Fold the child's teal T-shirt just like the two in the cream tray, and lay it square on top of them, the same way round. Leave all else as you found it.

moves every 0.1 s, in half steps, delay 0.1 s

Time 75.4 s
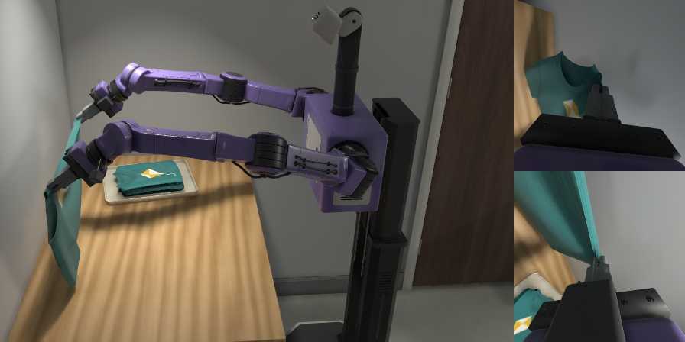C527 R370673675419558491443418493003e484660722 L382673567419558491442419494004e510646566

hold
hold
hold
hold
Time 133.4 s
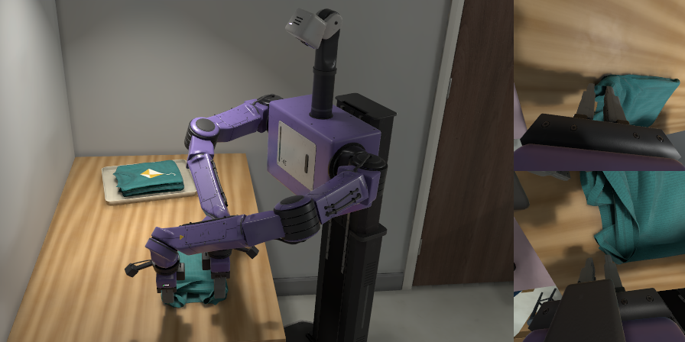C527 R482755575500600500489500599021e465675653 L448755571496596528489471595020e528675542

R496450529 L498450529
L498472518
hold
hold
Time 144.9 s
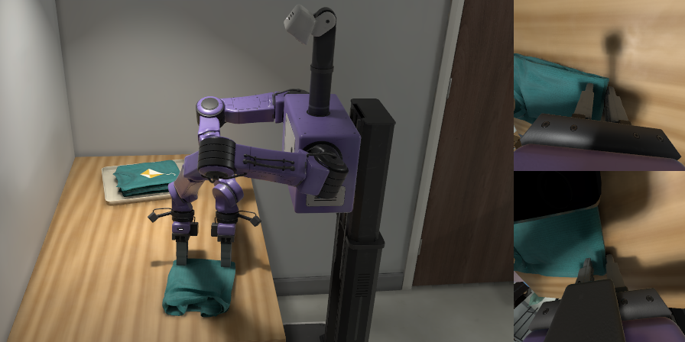C527 R485765619499596471503529596024e467680711 L452765620499596471502529596024e481656581

R500500500500500500497
L500500500500500500497
R500500500500500500497
L500502500500500500497
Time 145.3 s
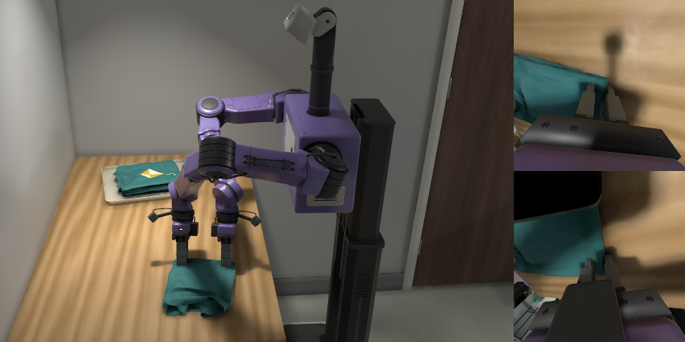C527 R485765619499596471503529596020e467680711 L452765620499596470502530596020e481656581

R500502500500500500497 L500502500
L500502500500500500497
R500502500502500500497
L500502500502500500497
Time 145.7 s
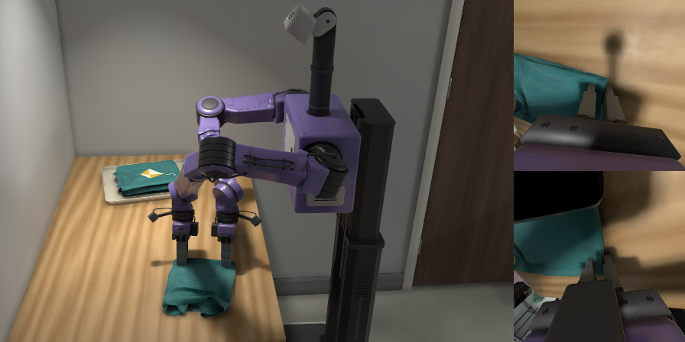C527 R485765619499596470503530595017e467680711 L452764620499595470502530595018e481656581

R500502500502500500497
R500502500500500500500 L500502498502500500497
R500502500500500500497
L500502500500500500497
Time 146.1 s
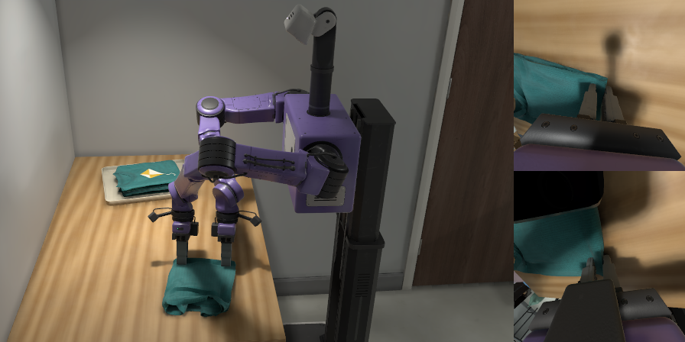C527 R485764619499596471503529596016e467679711 L452764620499596471502529596015e481656581

R500502500500500500497
L500504500500500498497
R500502500500500500497
L500504498500500500497
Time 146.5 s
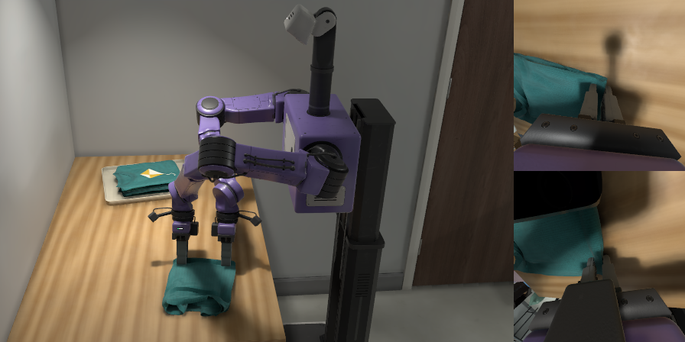C527 R485764619499596471503529596013e467679711 L452764620499596471502529596013e481656581

R498502500500500500497
L500504498500500500497
R498502498500500500497
Re500508502 L500504500500500498497
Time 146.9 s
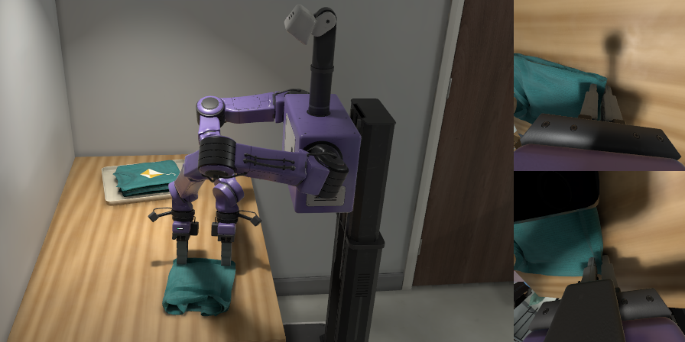C527 R485764619499596470503530596011e467679711 L452764620499596470502530595012e481656581

R500502498502500500496 L500504500502500500496
L500504500502500500504
L500502498502500500504
R498502500500500500500
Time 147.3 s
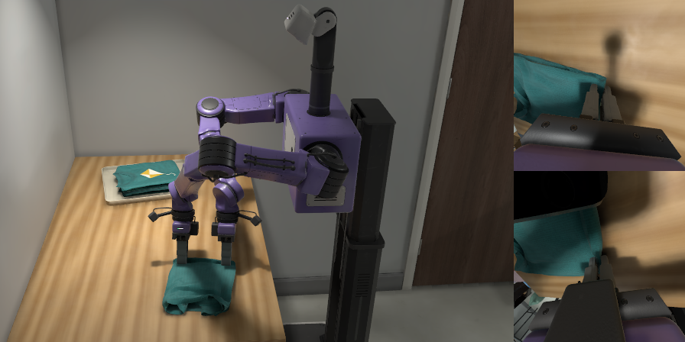C527 R485764619499596471503529596008e467680711 L452764620499596471502529596010e481656581

R498498500500500500497 L500498500500500498504
R498490500 L500492500
R500482498 L500482498
R499470496502500500500 L499470496504500499504
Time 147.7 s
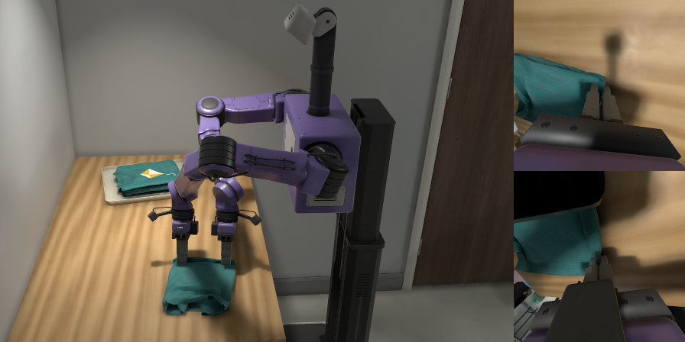C527 R485763619499596471503529596007e467680711 L452763620499596470502530596009e481656581

R501458494504500499500 L499458494e514478470
R501446490506500499500 L499446490506500501504
R502438486506500499500e502464486 L500438488506500499500
R500434484506500499500e504466481 L500436484506500499500
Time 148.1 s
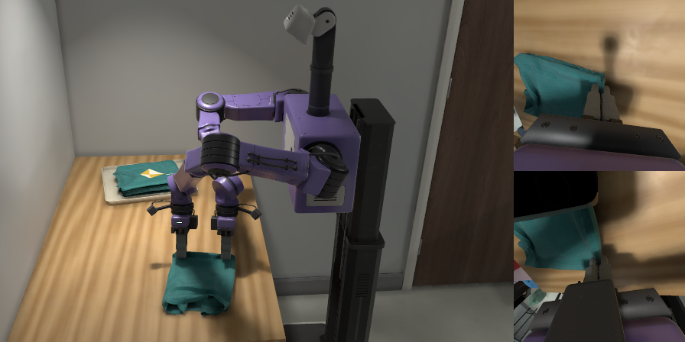C527 R485757618499596473503527596007e467675710 L452757619499596473502527596007e483652577

R500438484506500499500e504468483 L500438484506500499500
R500448484506500499500e505470479 L500448484506500499500
R500462486506500499500e505478479 L500462488506500499500
R501476492 L501478492
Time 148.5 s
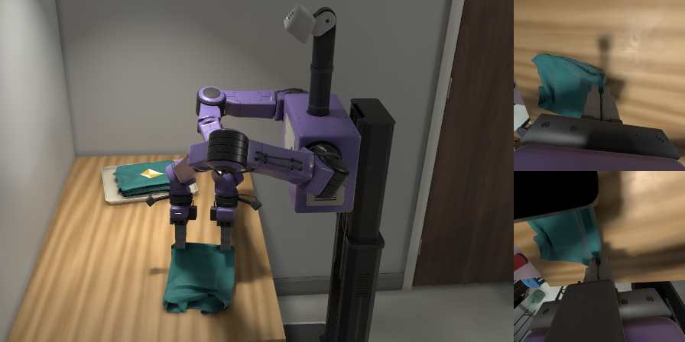C527 R485747616499597476503524597007e468670708 L452747617499597477502523597007e487647571

hold
R500496500
hold
hold
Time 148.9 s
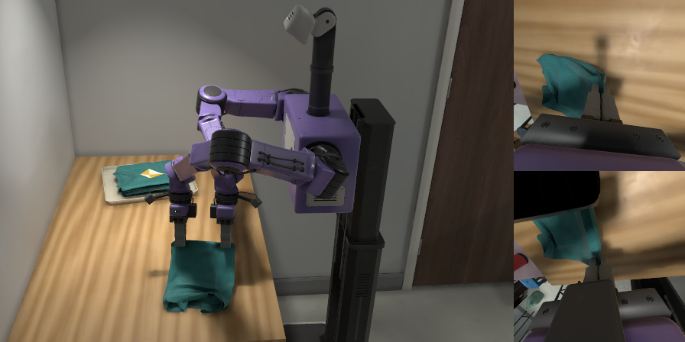C527 R485745615499597478503522597007e468668706 L452745616500597478503522597007e489646568

hold
L500500498
hold
R500496498 L500494498
R499484496502500500500 L499484496502500500500
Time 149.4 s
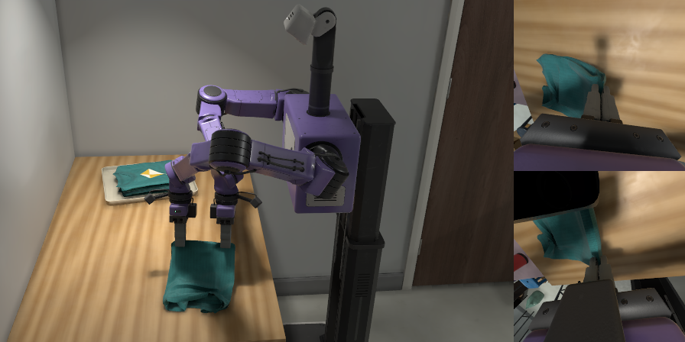C527 R485745615499597478503522597007e468668706 L452745616500597478503522597007e489646568

R499470490506500501500 L499470490504500499500
R500454484508500501500 L500454486508500501500
R501442480510500501500e512466468 L499442480510500501500
R501430478512500498500e514464468 L501430478512500500500
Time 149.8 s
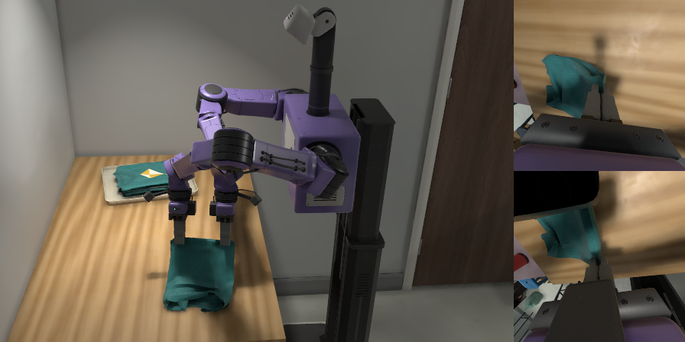C527 R484741614499598480503520598007e469665704 L451741614500598479503521598007e491644566

R501422476512500498500e516462468 L499424476512500498500
R499418478512500498500e519458463 L499418478512500498500
R499416478514500500500e523454463 L499416478514500498500
R499414480516500500500e527452460 L500414482514500498500
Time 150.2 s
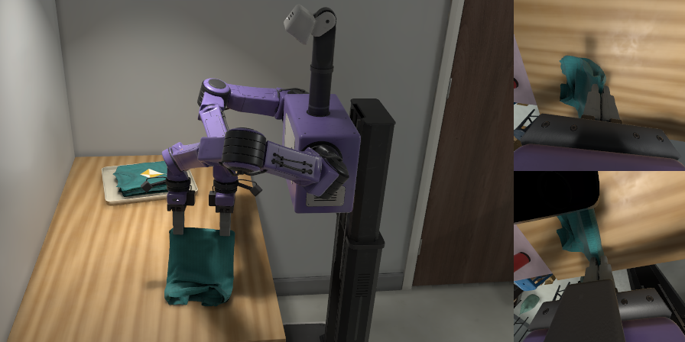C527 R484730610500599486503514599007e471659699 L451730611499599486502514599007e498640558

R502414484518500500500e529454460 L502414484516500500500
R502416486518500500500e533452459 L500416486518500500500
R501420490518500500497e532458464 L501420490518500500500
R501428492516500500500e532462466 L499426492516500498500
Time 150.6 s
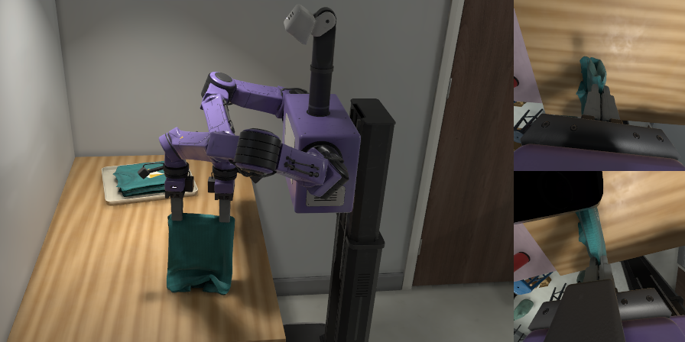C527 R484716607500600495503505600006e476651693 L451716608500600495503505600007e506638551

R499434496514500500500e529468472 L499434496514500498500
R500442498512500500500 L500442498512500498500
R500450500512500500500 L500452500512500500500
R500460502510500499500 L500460502510500501500
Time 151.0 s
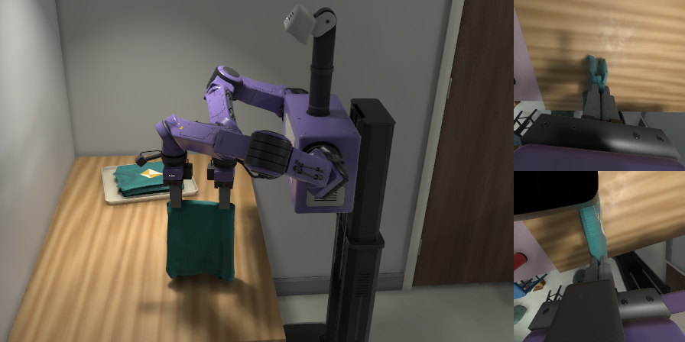C527 R484705606500600504503496600006e481646688 L451705607500600503503496600007e511637548

R500472502508500499500 L500470502508500499500
R500484502
hold
hold
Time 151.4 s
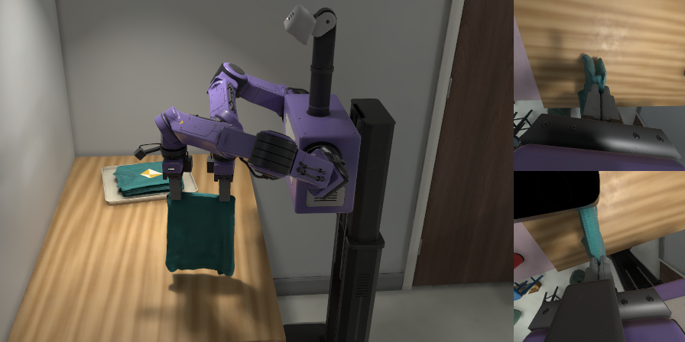C527 R484700606500600508503492600006e484643686 L451700607500600508503492600007e513637546

hold
hold
hold
hold
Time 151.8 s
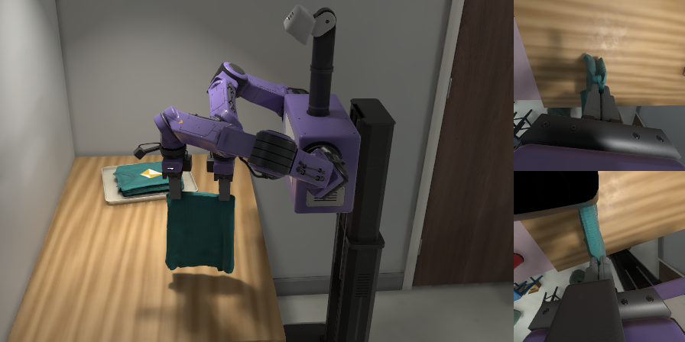C527 R484699606500600509503491600006e484643685 L451699607501600509503491600007e513637546

hold
hold
hold
hold
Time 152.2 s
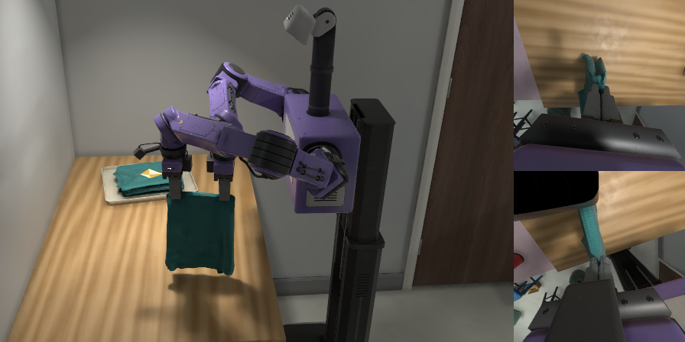C527 R484699606500600509503491600006e484643685 L451699607501600508503491600007e513637546

hold
hold
hold
hold
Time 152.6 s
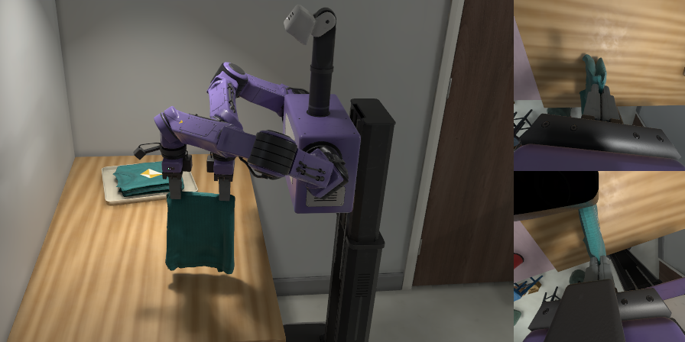C527 R484699606500600509503491600006e484643685 L451699607501600508503491600007e513637546

hold
hold
hold
hold
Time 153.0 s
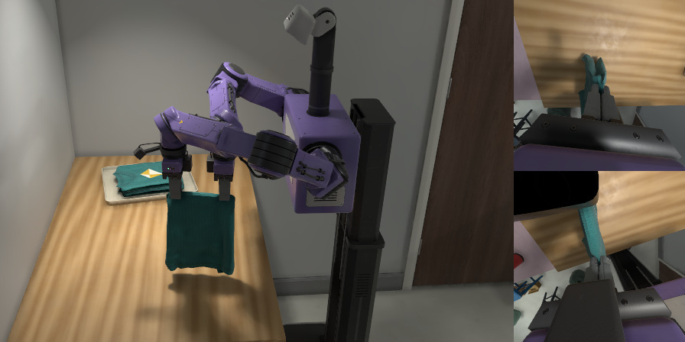C527 R484699606500600509503491600006e484643685 L451699607501600508503491600007e513637546

hold
hold
R499494506502494500500 L498496502502496502500
R498492512504490499500 L496492502504492501500
R494488517506486501500 L494488503506486501500
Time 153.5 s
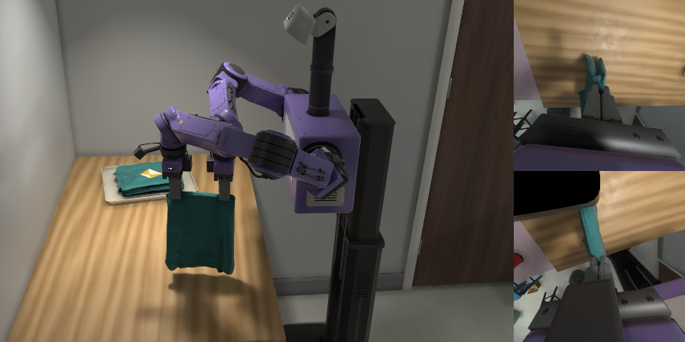C527 R484699607500600509502491600006e484643685 L451699607500600509502491600007e513637546

R493486521508484501500 L494486503508484501500
R493484523510482501500e499498506 L494484503510480501500
R491482525510480501500 L494484501510480501500
R492484529510478501500 L492484501510476501500
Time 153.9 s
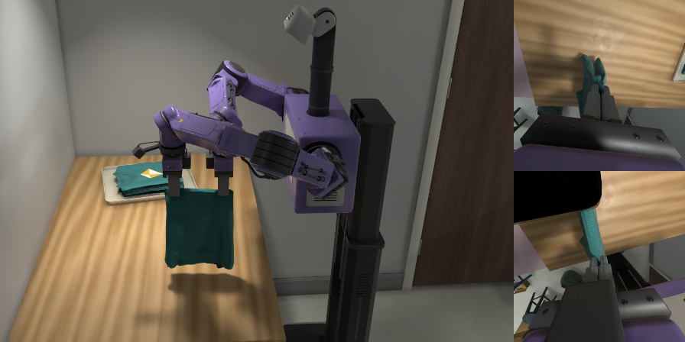C527 R483697610499599513493487599006e484641686 L450697608499599513493487599007e514636546

R490482532512476500500 L492482503510476501500
R488484536512472502500 L493482505512472502500
R487484538512470502500 L495484507512470502500
R485486542513468504500e493494521 L495486507513468504500
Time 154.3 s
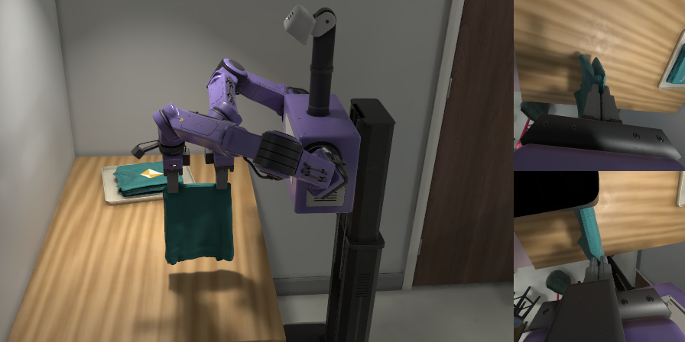C527 R481694615496598519480481596006e483640688 L449694608496598519479481596007e516636545

R484488544515466504500e491496523 L495488509513466504500
R482488549515464504500e489496526 L495488509513464504504
R480490551515462506500e490494530 L497488510515462506500
R479488553515460506500e488496536 L498488512515460506500
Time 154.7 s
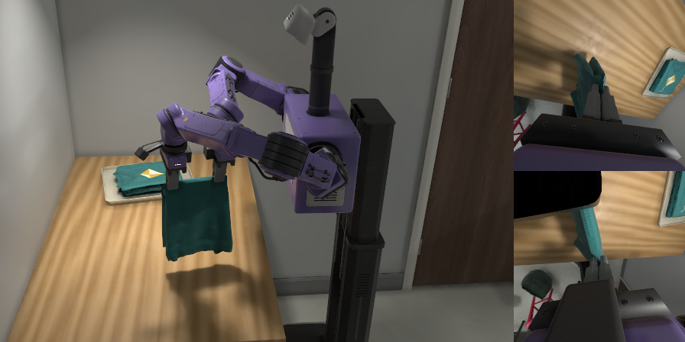C527 R479692622489596524462473589006e482640692 L448692609489596524462473589006e519636543

R477490555515458508500e487498540 L500488514515458508500
R473490558515456508500e484500544 L502490516513456508500
R471492560515456510500e482502549 L502492518513456510500e525496489
R469492560513454510500e481506553 L503492522511456511500e523492493
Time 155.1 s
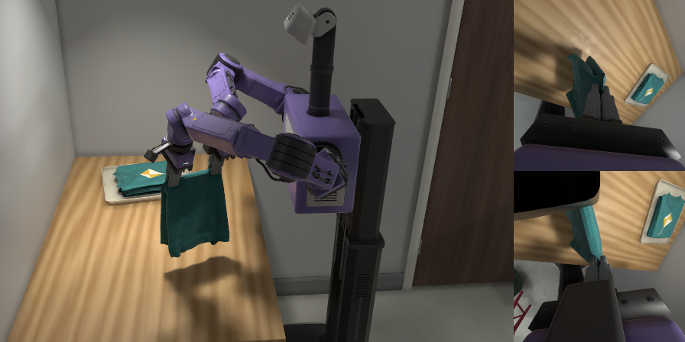C527 R475691631479594528444465575006e480639698 L448691611479594528444465575006e523636541

R467492561514454512504e479512557 L505492522512454513500
R467492559512454513500e480516561 L505492524512454513500
R465494557512456513500e484512563 L507494523512454513500
R465494555510456513500e486510566 L507496525510456513500e516476512
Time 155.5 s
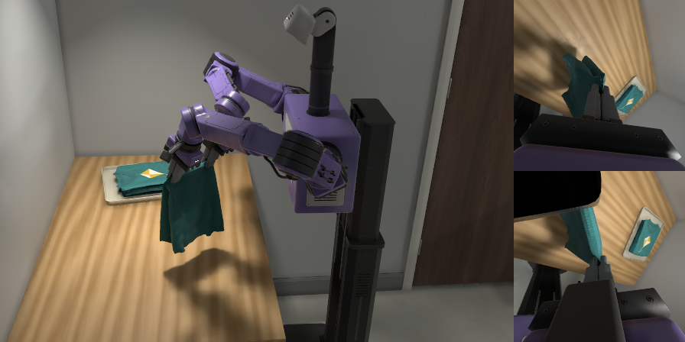C527 R469690640466590527430456556006e476641707 L449690615466590528430456556006e526634541

R465496555510456513500 L508496527508456513500e508478513
R464496553508456513500e487522572 L508496529508456513500e500480516
R462496551508458515500e490526576 L506496531508456513500e495478521
R462496549506458515500e492534576 L506496531506458513500e489474528
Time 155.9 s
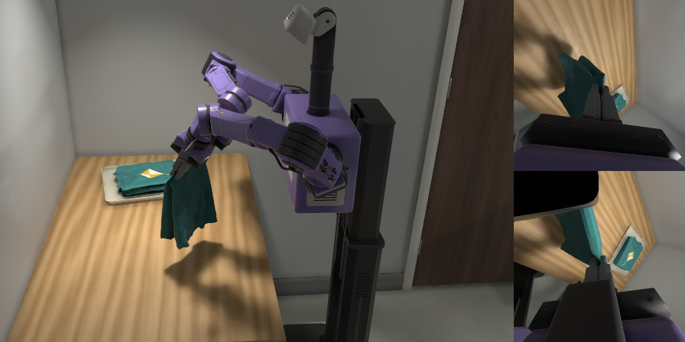C527 R464689649453586521422449536006e474644718 L450689619453586522422449536006e528630543

R464496549506460515500e492538580 L508496533504458514500e484470536
R464498547504460514500e496546581 L508496533504458514500e481468541
R463498545504460514500 L509498535504460514500e476466547
R465498543504462512500 L509498535502460514500e473466554
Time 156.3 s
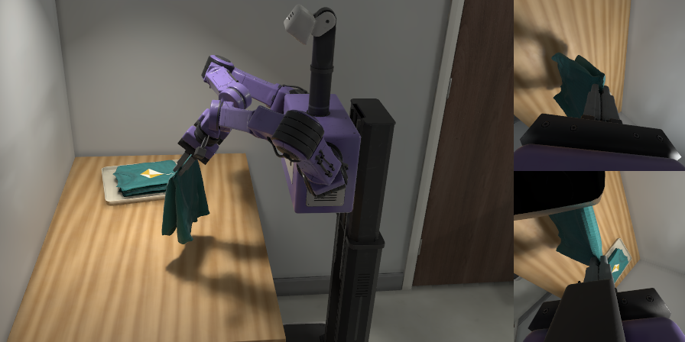C527 R458689656443581511421442516006e472650731 L451689624443582511420442516006e526626548

R467498539502462512500 L509498537502462514500e471464560
R466500537502464512500 L509498537502464514500e477462570
R468500536500466512500 L509498537502464512500e477462573
R470500534500468512500 L509498535500466512500e475466576
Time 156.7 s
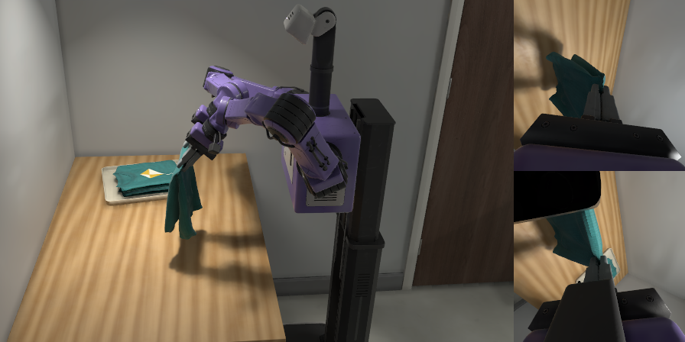C527 R452688663437577499423437499006e472662743 L452688630436577499423436500006e522620557

R472498534500468512500 L509498535499468510500e480468581
R472498532500470512500 L506500533499470510500e487468584
R474498530499472510500 L506500533499472510500e486474580
R475500525499474510500 L506498531499472508500e483484573
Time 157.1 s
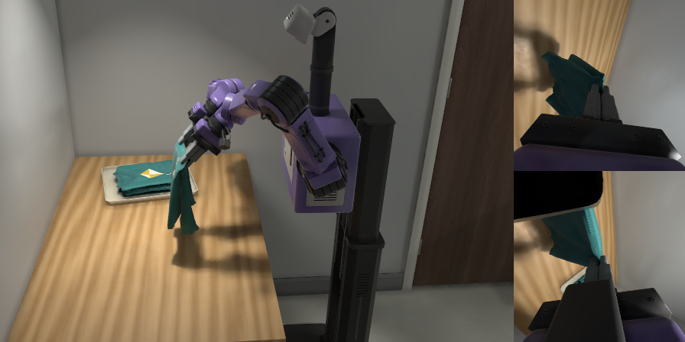C527 R447688668433573487428432486006e475676752 L453688636433573487428432486006e519615570

R479500523499476508500 L508498531499474508500e485488570
R480500521499476508500e534542542 L506498530499476506500
R482500518499478506500e534524544 L506500528497478506500
R484498518497480506500e536512546 L505500526497480506500e498490563
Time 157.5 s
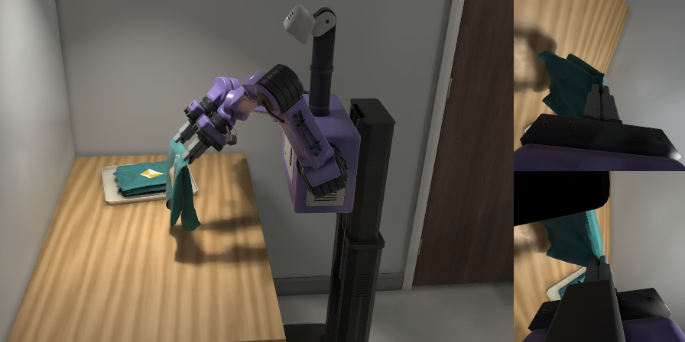C527 R444688672432570477434429477006e480686759 L454688640433570477434429477006e517612581

R486498516497482506500e536506542 L505500524497482506500e495494555
R488498514497484506500e533502538 L505500522499484506500e489500544
R487500512499486504500e528500533 L504500518499486504500e488502536
Re519498524 L502500512
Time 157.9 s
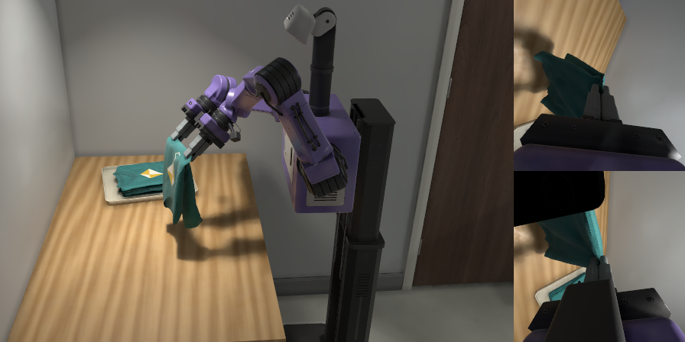C527 R442688674433567469439426472005e485688766 L455688644433567469439426472006e516611591

R495500505500494502500
hold
hold
hold
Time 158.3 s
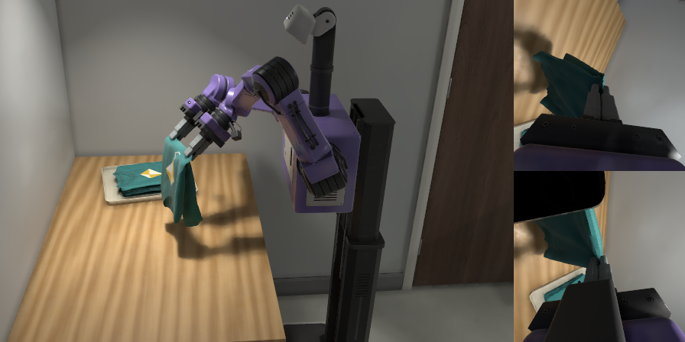C527 R441688675433567467440425470005e488687768 L455688646433567467440426470006e515611594

hold
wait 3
R487500492498498500500e498494500 L489498493500496502500
R470500484498496502500e494488497 L474498487498494502500
R453500476498492502500e489484493 L459500481499492504500
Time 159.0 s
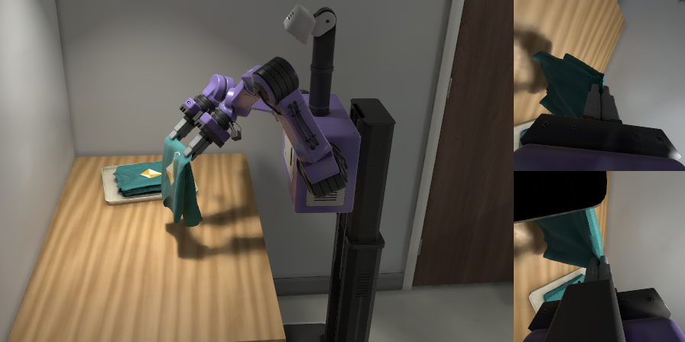C527 R440688675433567466441425470005e488687768 L455688645433567466441425470006e515611594

R440500471497490504500e486486486 L449500478497492504500
R431500468497490504500 L440500473497490504500
R425498465495488507500 L436498472497490504500
R419498462495488507500 L429500469495488507500e473518508
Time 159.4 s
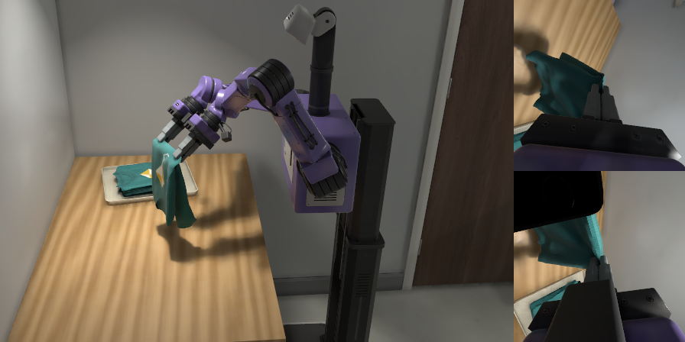C527 R430688670434565462443424468005e486685766 L446688642434565462444424468006e512613594

R412498459495486507500 L425500467495486507500e469520508
R408500455495486507500 L419500466495486509500e467524510
R403500454495486509500 L417500464495486507500e467524510
R401500452495486509500 L415500463495486509500e465526513
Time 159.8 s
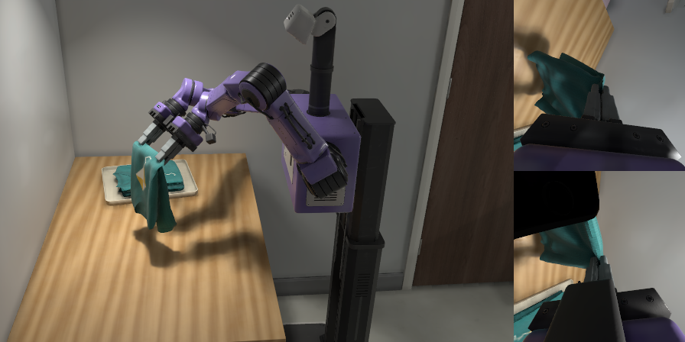C527 R416688663435562456448422466005e481687760 L434688636435562455448421466006e507616596

R401498452493484509500 L417498462495486509500e466528514
R399498452493484509500 L415498463495484509500e464530515
R401500452493484509500 L415498463495486509500e464534517
R401500454493486509500 L417498464495486507500e464536517
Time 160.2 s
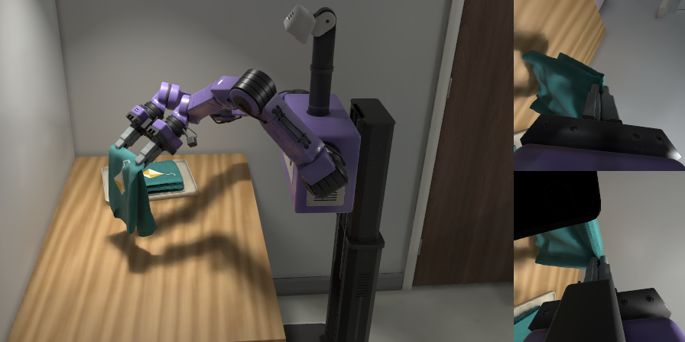C527 R400688656437558448454419464005e476690751 L420688630437558448455418464006e502620598

R406500456495486509500 L421500466495486507500e466538516
R412498457495488507500 L425498467495486507500e466538516
R418498460495488507500 L429500469495488507500
R425498463495488507500e480474440 L436498472497490506500
